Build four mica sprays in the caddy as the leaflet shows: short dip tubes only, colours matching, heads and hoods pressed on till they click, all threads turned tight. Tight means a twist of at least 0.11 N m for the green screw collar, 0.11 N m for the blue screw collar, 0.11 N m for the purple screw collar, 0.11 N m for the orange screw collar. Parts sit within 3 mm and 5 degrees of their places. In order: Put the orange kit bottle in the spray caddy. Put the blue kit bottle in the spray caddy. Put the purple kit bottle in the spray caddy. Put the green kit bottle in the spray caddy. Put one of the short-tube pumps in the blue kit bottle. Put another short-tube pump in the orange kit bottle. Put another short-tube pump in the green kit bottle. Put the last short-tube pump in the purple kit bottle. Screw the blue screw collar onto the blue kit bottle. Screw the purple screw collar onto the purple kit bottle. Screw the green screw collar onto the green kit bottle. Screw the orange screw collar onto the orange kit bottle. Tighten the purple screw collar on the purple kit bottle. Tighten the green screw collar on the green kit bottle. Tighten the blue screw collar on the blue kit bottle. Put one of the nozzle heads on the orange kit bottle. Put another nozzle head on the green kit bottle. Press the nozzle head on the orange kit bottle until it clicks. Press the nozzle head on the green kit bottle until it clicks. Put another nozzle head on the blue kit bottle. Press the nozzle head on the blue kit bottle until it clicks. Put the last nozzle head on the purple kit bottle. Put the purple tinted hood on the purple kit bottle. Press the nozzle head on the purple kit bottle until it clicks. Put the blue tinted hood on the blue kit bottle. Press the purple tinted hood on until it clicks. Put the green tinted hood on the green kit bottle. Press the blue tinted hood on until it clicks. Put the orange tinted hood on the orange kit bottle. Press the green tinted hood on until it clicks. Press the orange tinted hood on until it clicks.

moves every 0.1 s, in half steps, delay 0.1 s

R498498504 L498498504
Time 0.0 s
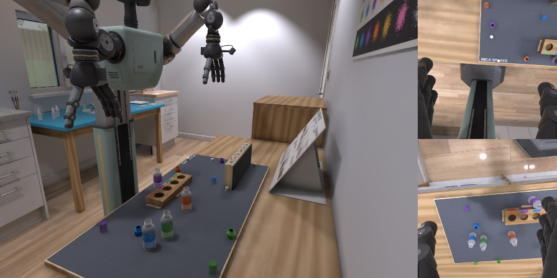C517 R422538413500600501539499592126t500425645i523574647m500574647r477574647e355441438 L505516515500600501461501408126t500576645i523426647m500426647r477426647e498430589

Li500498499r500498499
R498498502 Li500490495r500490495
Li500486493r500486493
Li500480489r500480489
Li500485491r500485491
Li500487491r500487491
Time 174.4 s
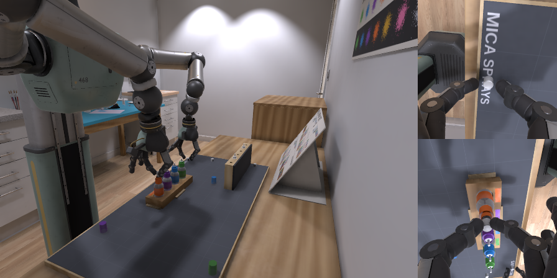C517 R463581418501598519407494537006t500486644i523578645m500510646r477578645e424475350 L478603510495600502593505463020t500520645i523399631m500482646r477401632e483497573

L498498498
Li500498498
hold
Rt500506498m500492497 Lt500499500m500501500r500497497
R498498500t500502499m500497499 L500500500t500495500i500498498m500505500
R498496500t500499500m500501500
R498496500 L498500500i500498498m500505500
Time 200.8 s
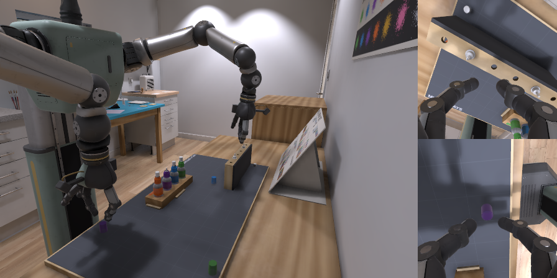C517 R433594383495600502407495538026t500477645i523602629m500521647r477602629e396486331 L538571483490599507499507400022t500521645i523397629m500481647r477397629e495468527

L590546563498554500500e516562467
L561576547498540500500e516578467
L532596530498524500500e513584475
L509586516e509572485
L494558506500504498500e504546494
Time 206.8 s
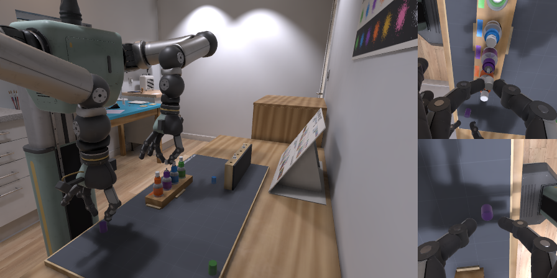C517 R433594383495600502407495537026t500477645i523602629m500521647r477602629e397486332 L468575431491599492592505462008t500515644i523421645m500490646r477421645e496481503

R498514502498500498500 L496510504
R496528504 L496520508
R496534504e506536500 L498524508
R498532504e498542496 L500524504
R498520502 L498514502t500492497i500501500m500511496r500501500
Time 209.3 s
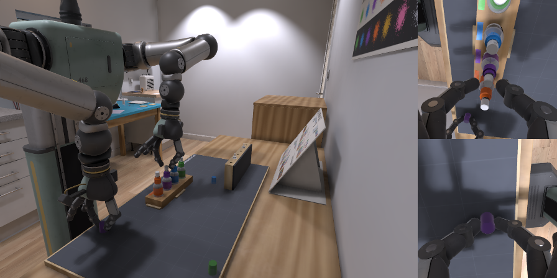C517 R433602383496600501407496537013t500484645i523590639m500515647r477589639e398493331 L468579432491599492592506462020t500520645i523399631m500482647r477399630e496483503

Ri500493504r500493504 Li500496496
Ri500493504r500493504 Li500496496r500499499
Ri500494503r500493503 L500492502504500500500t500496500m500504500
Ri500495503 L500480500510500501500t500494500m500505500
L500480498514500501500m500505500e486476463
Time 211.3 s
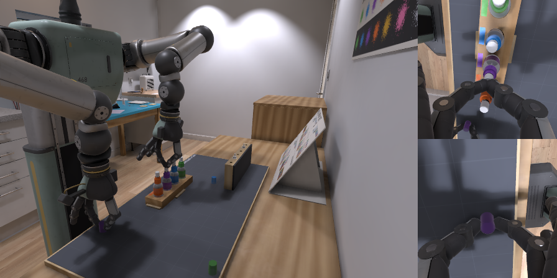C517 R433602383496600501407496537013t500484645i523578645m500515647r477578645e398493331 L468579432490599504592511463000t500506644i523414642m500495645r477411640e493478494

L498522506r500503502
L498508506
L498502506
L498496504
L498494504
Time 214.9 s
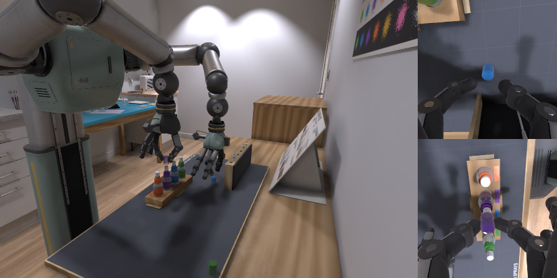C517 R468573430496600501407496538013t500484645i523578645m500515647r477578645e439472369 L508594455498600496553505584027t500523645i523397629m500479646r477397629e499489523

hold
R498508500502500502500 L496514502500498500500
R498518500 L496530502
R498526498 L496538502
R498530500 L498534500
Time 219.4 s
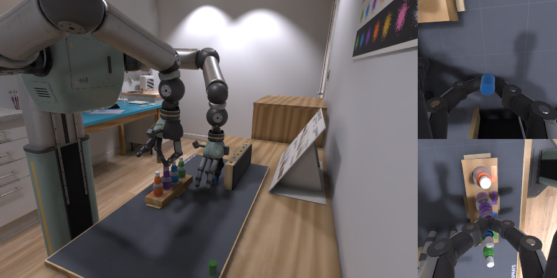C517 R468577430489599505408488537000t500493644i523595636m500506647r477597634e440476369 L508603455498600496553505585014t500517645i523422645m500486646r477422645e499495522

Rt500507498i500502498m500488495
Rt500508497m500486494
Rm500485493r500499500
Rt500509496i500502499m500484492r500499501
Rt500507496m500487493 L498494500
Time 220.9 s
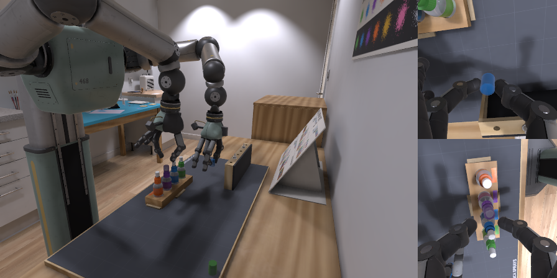C517 R470570427490599505410488542026t500477645i523602629m500521646r477601631e438473367 L505584455498600496561504579014t500517645i523422645m500486646r477422645e498483524

R541508410498528498500e477486475 L457462484500546500500
R542526401496530498500 L453468483502552500500
R544534399496532498500r500502498 L451474481502556498500
R546538397498532498500 L449480481500556498500
R544538399498532496500r500503497 L449484481500554500500
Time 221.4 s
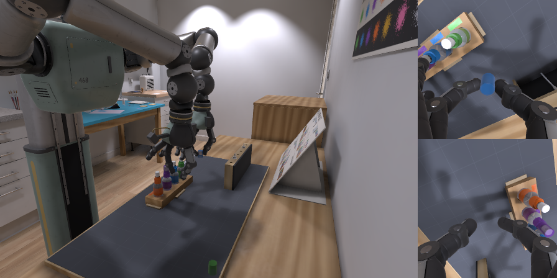C517 R482575401492600505425491565026t500477645i523602629m500521646r477601631e432471359 L494575450497600498590503543014t500517645i523422645m500486646r477422645e497475520

R542538401496532496500 L449488483500554502500
R545538403496532496500 L451490483500556502500
R546538401498532496500 L451490485500556500500
R544538399498532498500 L453492485500552500500
R543536403498530498500 L457496484500546502500e492486468
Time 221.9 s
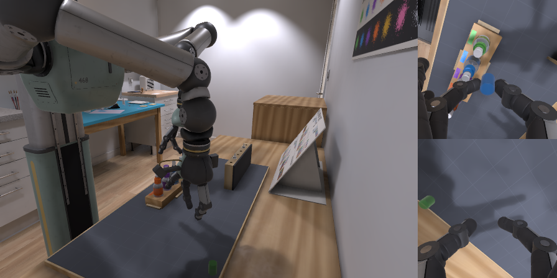C517 R495586373496600505448493585026t500477645i523602629m500521646r477601631e431481355 L480572445496600500600504491014t500517645i523422645m500486646r477422645e495471512

R541536408498530496500 L463500488500540502500
R536528424498526496500 L472504494500530500500
R525520446498518498500 L482508497500518500500
R514510471498510498500 L490508499500508500500
R503502490
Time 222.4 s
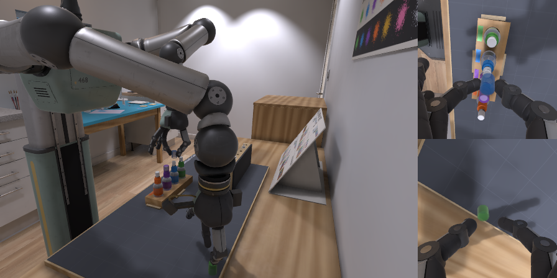C517 R505594352498600505469495595026t500477645i523602629m500521646r477601631e436492360 L473573442495600502593505463014t500517645i523422645m500486646r477422645e494469506

L498500502498500500500
hold
L498498502500500500500
hold
hold
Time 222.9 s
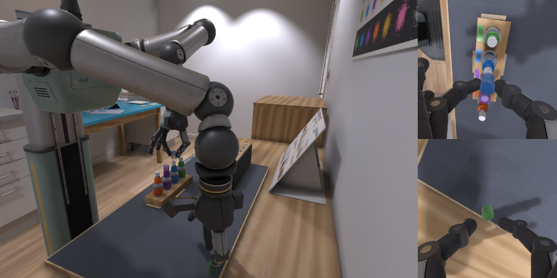C517 R505594352499600504469495595026t500477645i523602629m500521646r477601631e437492360 L473573442495600502593505463014t500517645i523422645m500486646r477422645e494470505

R496498504
hold
hold
hold
R498512504 L498508504496500502500
R498528506 L498518506494500504500
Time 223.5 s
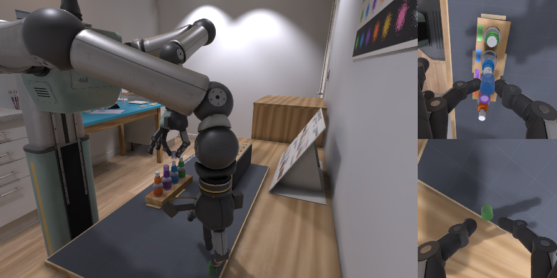C517 R505595352499600504469496595026t500477645i523602629m500521646r477601631e436492360 L473573442495600501593505463014t500517645i523422645m500486646r477422645e494470505

R498536506 L498526506
R498532504 L498530504
R496518502 L498528502
L498520500
L498510502
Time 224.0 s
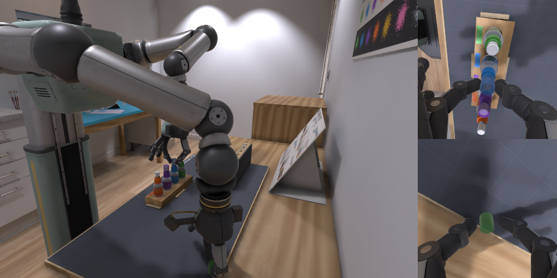C517 R505602352498600504469495595026t500477645i523602629m500521646r477601631e438498362 L473581443493600499593506463014t500517645i523422645m500486646r477422645e496476506

R498496502
hold
L498500502
Rt500502500m500499500r500502498 Lt500494498m500509497
Rt500505500m500495500 L498498502t500498499m500503499
R496500502 Lt500501500m500499500
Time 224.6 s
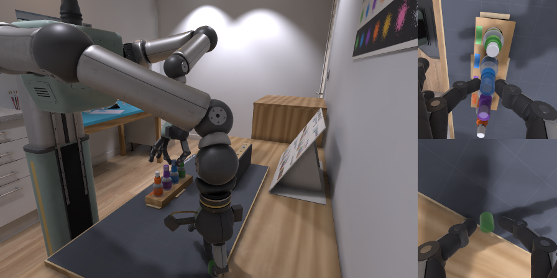C517 R505602352499600504469495595026t500477645i523602629m500521646r477600631e438498362 L473582443493600499593506463014t500517644i523422645m500486646r477422645e496476506

Rt500505500m500495500 L498496502
R498500502t500505500m500495500 Lt500501500
Rt500505500m500495500 L498492500t500501500m500499500
Rt500502499i500500501m500496498 L498490500t500503500m500497500
R496498502t500505498i500497503m500491496r500500499 L498492502t500504500m500496500
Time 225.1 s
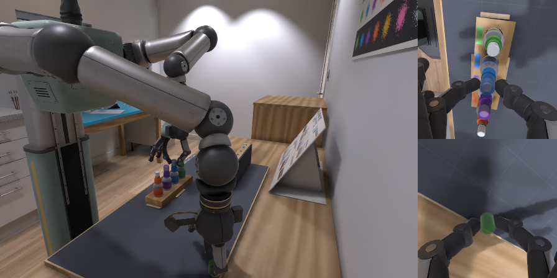C517 R505603352499600504469495595015t500483645i523602629m500516647r477600632e438498362 L473581443493600499593506463017t500518645i523422645m500484646r477422645e496476507

Rt500508496i500494505m500487494r500497503 Lt500503500i500495498r500495498
Ri500494505r500494505 Li500486492r500487493
Rt500509497i500494505r500494504 Lt500501500i500486492r500486492
Rt500508497i500494505m500487495r500494504 Li500488492r500487492
Ri500493505r500495503 Li500489492r500488491
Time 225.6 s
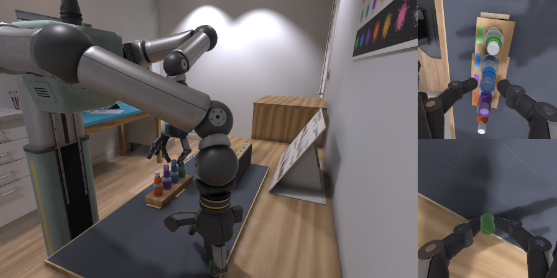C517 R505603352499600504469495595013t500484645i523596635m500515646r477593637e438498362 L473580443493600499593506463025t500522645i523410639m500480647r477410639e495475507

Ri500493505r500493504 Li500490492r500490492
R496496502i500493504r500493504 Lr500492494
Ri500493504r500493504 Li500495496
Rr500494503
Ri500494503r500495502
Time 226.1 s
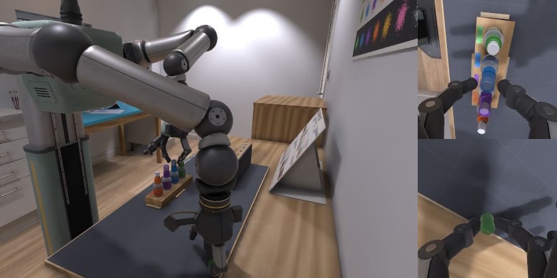C517 R505602352499600504469496595013t500484645i523586641m500515646r477584642e438498362 L473580443493600499593506463025t500522645i523399630m500480647r477397629e495475507

hold
Ri500496502r500497501 L498488502t500497500m500503500
Ri500496502 L498468502504500504500t500495500m500505500
R496498502 L500464502506500506500
L500482500506500506500t500495500m500505500
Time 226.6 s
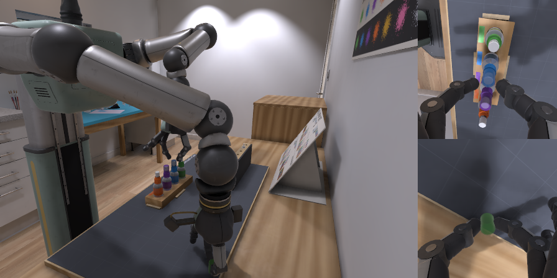C517 R505602352499600504469496595013t500484645i523580645m500515646r477578645e438498362 L473576443492600501592508463019t500519645i523397629m500483647r477397629e495473507

L498498500506500506500t500495500m500505500
Lm500505500
L498502502t500495500m500505500
L498502504t500495500m500505500
L498502504m500505500
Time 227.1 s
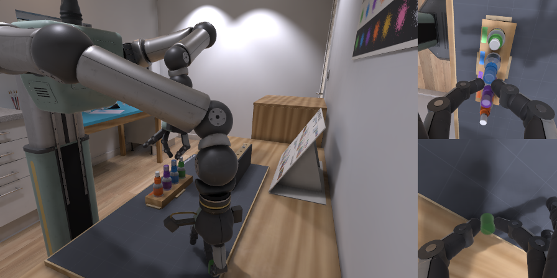C517 R505603352499600504469495595013t500484645i523578645m500515646r477578645e438498362 L473575443489599505592512463006t500513645i523397629m500489647r477397629e495473505

L498502502t500495500m500505500
L498504500t500495500m500504500
L500504500m500503500
L500508502t500494497i500501501m500511495r500501501
L498512504t500491496i500506505m500515493r500506505
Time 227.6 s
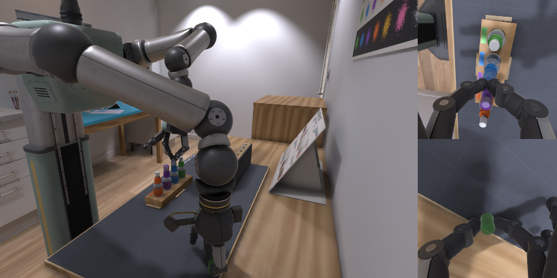C517 R505603352499600504469495595013t500484645i523578645m500515646r477578645e438498362 L473577443489599504592512463000t500508645i523397629m500494647r477398629e495473505

L496516504t500495498i500508506m500511496r500508506
L496522504i500505504m500510496r500505504
L498524506i500504503r500503502
L496524506r500502501
L496520506i500501501r500501501e500506494
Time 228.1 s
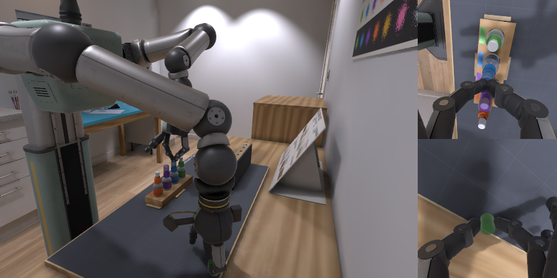C517 R505602352499600504469496595013t500484645i523578645m500515646r477578645e438498362 L473577442489599504592511463000t500507644i523405635m500494646r477405635e495474505

L496512506
L494504504i500499499r500499499
L496500504
L496500502
L496500502
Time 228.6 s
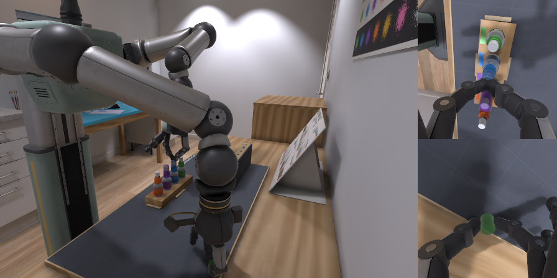C517 R505603352499600504469495595013t500484645i523578645m500515646r477578645e438498362 L473577443489599504592512463000t500507644i523405635m500494647r477405635e494473505

hold
hold
R496484502 L498500502m500509496
R496468506 L498498502t500500499i500498499m500503497r500498499
R491452525500494500500 L496496502t500509500i500495496m500493499r500495496
R485446547500488500500 L496496502t500514500i500494495m500485500r500494495
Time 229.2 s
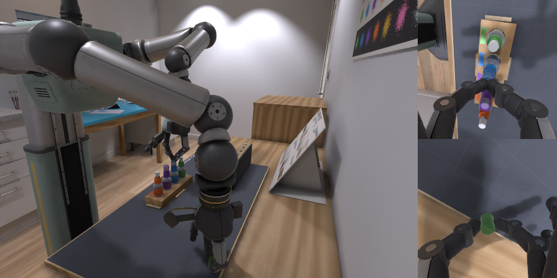C517 R505598353499600504469495595013t500484645i523578645m500515646r477578645e436493360 L473577443489599505592512463000t500508645i523403634m500494646r477403634e494473505

R480450569500484500500 L498494502t500514501i500496496m500485501r500495496
R475460582500480500500 L498492502
R473466590500478500500 L500478504t500505500
R473470592500478500500e502472508 L507464510498496498500
R473474596500476500500 L526462533498482494500
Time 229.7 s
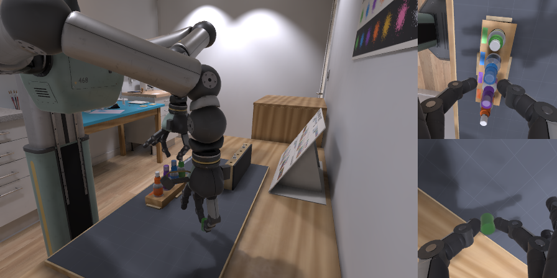C517 R500587371499600504454496589013t500484645i523578645m500515646r477578645e433485356 L473574443489599504592512463025t500522645i523401633m500479647r477398629e494471506

R472472602500476500500 L549472559497466490500
R472472602500476502500 L564496576493456486500
R474474598500476502500 L571520582493450486500e506514598
R474474598500476500500 L575534586491448488500
R471474596500476500500 L575538582489450489500
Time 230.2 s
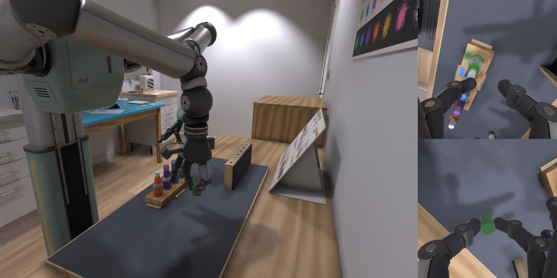C517 R492580400497600503433496575013t500484645i523578645m500515646r477578645e436478362 L489572460499600497600501499027t500523645i523402633m500478647r477398629e495472533

R471474596500476500500 L573540584489450489500
R471472596500476500500e525480545 L573538584489448489500
R471472594500476502500e525480549 L573538584487448489500
R471474594502476502500e525484553 L573538582483450491500
R471478596502476500500 L573540584483450491500
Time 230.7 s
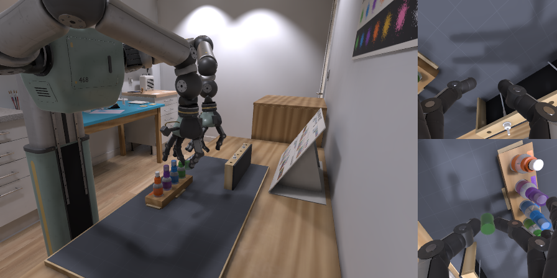C517 R485573426497600502418496557013t500484645i523578645m500515646r477578645e442472374 L510583483513598488588495547027t500523645i523402633m500478647r477398629e489483561

R471480596500476500500 L573540584484450493500e462536574
R471490588500478500500 L571538580482454493500e460530566
R476502575502480500500 L564532572482458493500
R483516549502486500500 L547524555486468497500
R489522523 L532516536490478497500
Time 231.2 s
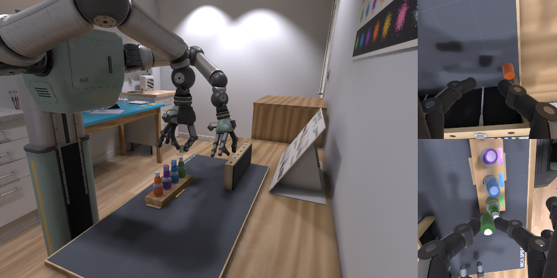C517 R478570449496600501409496540013t500484645i523578645m500515646r477578645e447471387 L528593503524595481562501579027t500523645i523402633m500478647r477398629e480490576

R494516506 L515506515494488498500
hold
R498498498
R498498498500498500500
hold
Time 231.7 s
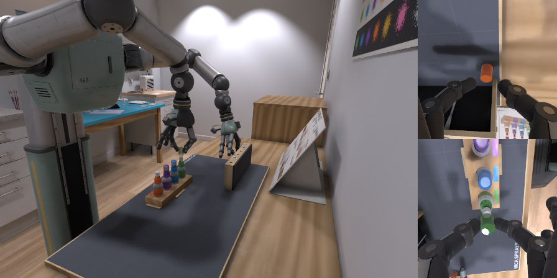C517 R477573452496600502408496538013t500484645i523578645m500515646r477578645e448473389 L533595508527594478553504585027t500523645i523402633m500478647r477398629e478492580

R498498500500500500500
hold
hold
R498500496 L498496496
R498500494 L498496494
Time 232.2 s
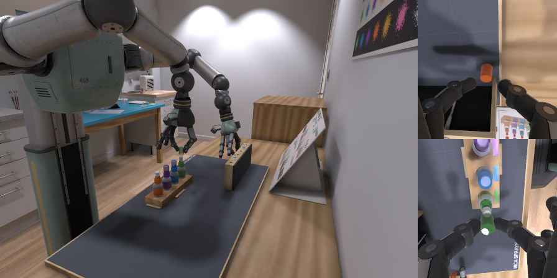C517 R477573452496600502407496538013t500484645i523578645m500515646r477578645e448473389 L533595508527594478553504585027t500523645i523402633m500478647r477398629e478492579

hold
hold
hold
R494508500 L500512496
R494518500502500498500 L506528494
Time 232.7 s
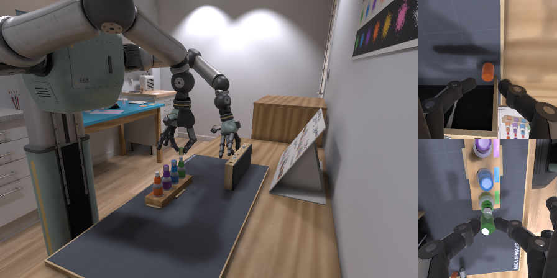C517 R478574452496600502407496538013t500484645i523578645m500515646r477578645e448473389 L533595508527594478553504585027t500523645i523402633m500478647r477398629e478492579

R496526498 L508534492
R498528498 L508528492
R498526500 L504516496
R496520500
hold
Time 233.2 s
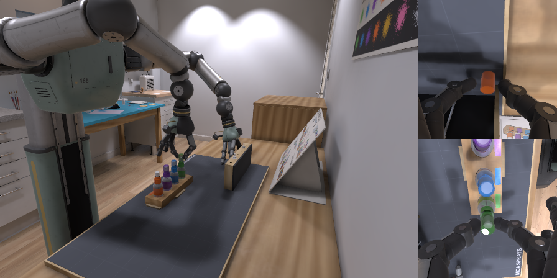C517 R477580452497600502407496537013t500484645i523578645m500515646r477578645e449478389 L535603506527594478553504585027t500523645i523402633m500478647r477398629e481495575

R496502498
hold
hold
hold
hold
hold
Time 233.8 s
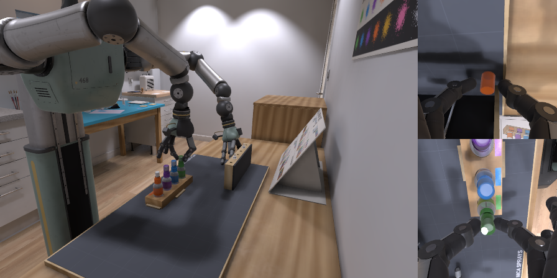C517 R477582452497600502407496537013t500484644i523578645m500515646r477578645e450479389 L535603506527594478553504585027t500523645i523402633m500478647r477398629e481495575

L498498500
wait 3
R498498498t500504498m500494498 Lt500497500m500505499
R498496498t500499500m500499500 Lt500495500m500506499
Rm500501500 Lm500506500e498510502
R496494500 L498498498t500495500m500505500
R496492500t500499500m500501500 Lt500495500m500505500
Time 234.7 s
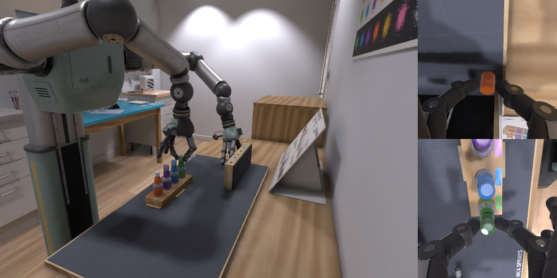C517 R477581452497600502407496537016t500482645i523578645m500516646r477578645e449479389 L535603506527594478553504585018t500519645i523402633m500484647r477398629e481496576

R498490500 Lt500499500m500501500
R498492498t500496500m500503500 Lt500497499i500497497m500506498r500501501
Lt500494497i500499499m500511495r500505504
Ri500506497r500506497 Lt500492496i500503502m500514494r500506505
Ri500514492r500513493 Lt500492497i500505504r500506505
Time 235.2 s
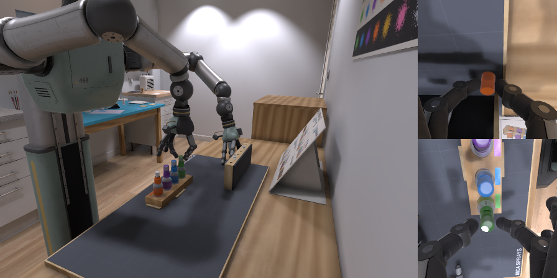C517 R477580452497600502407496537023t500479645i523579645m500519646r477579644e449478389 L535603506527594478553504585014t500517645i523404635m500486646r477401632e481496576

R498496500t500501500i500524484m500498500r500524485 Lt500492497i500505504r500506505
R498478500502500504500t500504500m500495500 Li500503502r500506505
R498464502503500510500 Lr500507505
R500474500503500510500t500504500m500495500
R498492500503500510500t500504500i500501499m500495500 Li500503502
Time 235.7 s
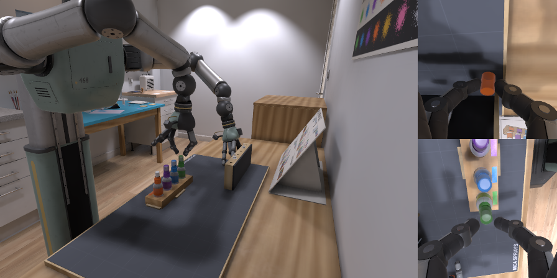C517 R477575452492600504408491537016t500481645i523602630m500516647r477601631e449476389 L535603506527594478553504585013t500517644i523410639m500486646r477409639e481496576

R498500498t500504500m500495500 Li500504502r500503502
R498502498t500504500m500495500
R496502500t500504500m500495500 Lr500503502
R496502500t500504500m500495500 Li500504502r500501501
Rt500504500m500495500 Li500505503
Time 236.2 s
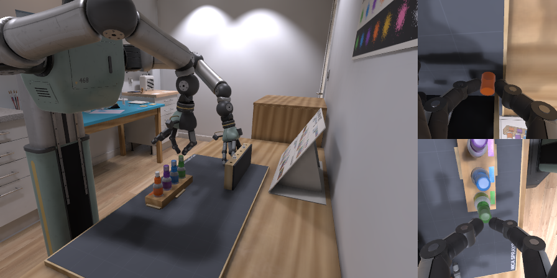C517 R477576452489599505408488537004t500487645i523602629m500509647r477601631e449476389 L535603506527594478553504585013t500517644i523414642m500486646r477413641e481496576

R498500498t500504500m500496500
R498504498t500504500 Li500503502r500498499
R498506498t500504500e502500506
R496510498t500501500m500497499e502500506 Li500500499
R496512498t500507497i500498502m500487494r500500499
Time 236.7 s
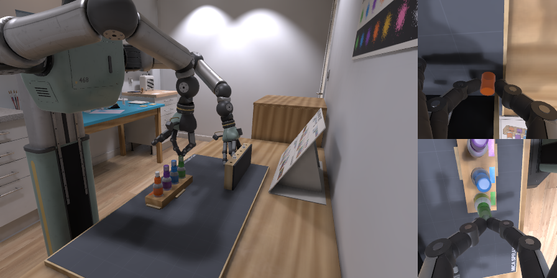C517 R477577452489599505408488538000t500491645i523602629m500506647r477601631e449476390 L535603506527594478553504585013t500517644i523420645m500486646r477412641e481496576

R496518498t500516492i500495504m500474485r500498502
R496522496t500524486i500494505m500463474r500495504 Li500503501
R496522496t500524486i500494505r500494505
Ri500494505m500464475r500493505
R494512498i500494505r500493505
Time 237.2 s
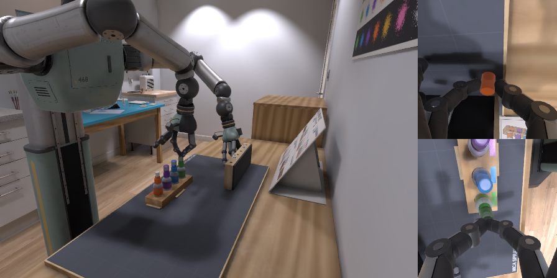C517 R478578452489599505408488538000t500492644i523596634m500504645r477595635e449477390 L535603506527594478553504585013t500517644i523422645m500486646r477412641e481496576

R494504498i500493505
R496500500r500494504
R496496500
Ri500498501
Ri500498501m500465475
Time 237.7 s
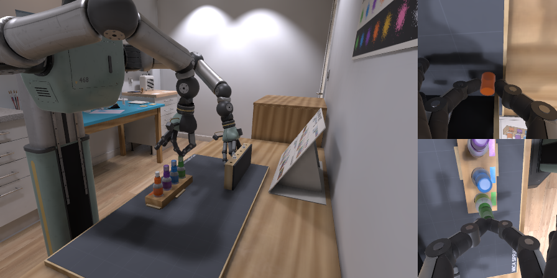C517 R477577452489599504408488538000t500492644i523589640m500503646r477587641e449477390 L535603506527594478553504585013t500517644i523422645m500486646r477412641e481496576

Ri500497502
Ri500496502
Rt500522487m500466475 L496496500
R498498498t500514492i500503498m500476484r500504497 L490480503
R498496498t500498498i500512492m500499496r500511492 L484458503500502500500
R496494498t500486501i500513491m500516501r500512492 L470438494502508500500
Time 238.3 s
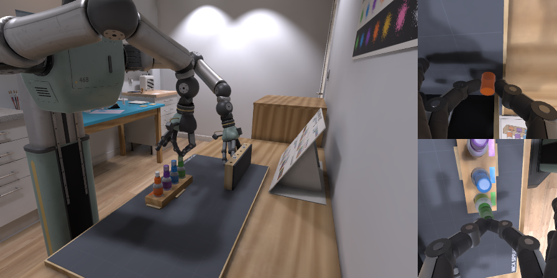C517 R477577452489599504408488537000t500492644i523584642m500503646r477586642e449477390 L534601506527594478553504585013t500517644i523422645m500486646r477412641e480496577

Rt500486501i500511492m500518501r500511492 L455428481504514500500
R496496498i500510492r500509493 L441434457504522502500
R498494498t500493501m500508501 L434446436506532504500
R498476496 L431460418506538506500
R493458486 L428468406506542504500e543474439
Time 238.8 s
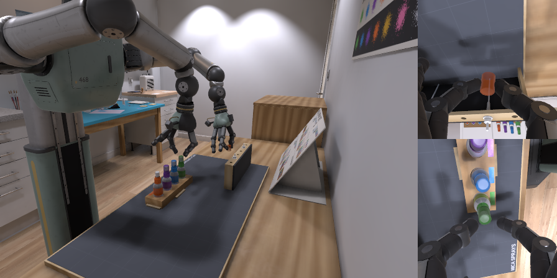C517 R477576452489599504408488537024t500479645i523601630m500520646r477601631e449476389 L522585498522595477567502574013t500517644i523422645m500486646r477412641e479490578

R482452459500500498500 L426474402504544504500e544472431
R468454428498500496500 L424476402504544504500e544476423
R458472402498500494500 L424476402502542504500e540478422
R456492390498500494500 L426476402500544502500
R453506384498500494500 L426476402500544502500
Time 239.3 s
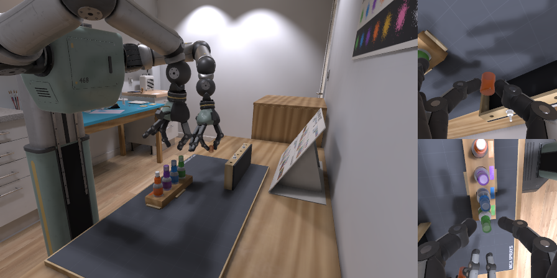C517 R470566435492600503408492538026t500477645i523603629m500521647r477602630e438468369 L500577469508596474593503538013t500517644i523422645m500486646r477412641e492482555

R453510382498500494500e431498408 L426478404498544502500
R453512382498500496500e425500414 L426476404496544502500
R453512386498500494500e419506421 L426476404496544502500
R454516388496500494500e413510423 L426478404494544502500
R456518396496500496500e418518435 L428480404494542502500
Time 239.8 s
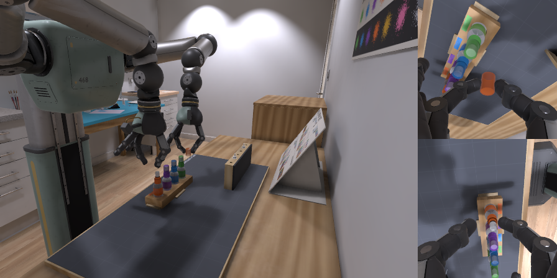C517 R460568405497600502407497538026t500477645i523603629m500521647r477602630e420469349 L482572445496596472600504500013t500517644i523422645m500486646r477412641e497479534

R468522424498500496500e439518457 L431488410492542500500
R481524455e464518474 L435500418492538500500
R493514482e489512491 L457518444494526500500
R498502498 L478526471494514500500
L492518492496506500500
